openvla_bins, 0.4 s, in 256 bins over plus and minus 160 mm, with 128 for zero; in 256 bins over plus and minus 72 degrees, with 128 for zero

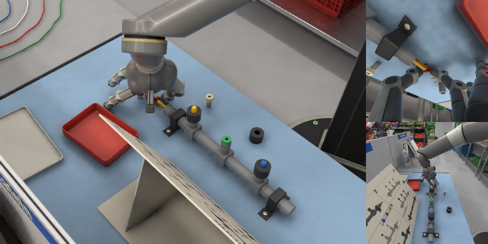R -65 -64 1163, 3 36 93, -100 -4 5, 14, tips 0 -20 176, 30 117 163, 0 17 178, -30 113 166. Camera 865, 3 -65 -76

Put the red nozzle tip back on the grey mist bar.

128 120 124 128 128 128 0 128 128 128 128 126 129 128 128 128 128 126 130
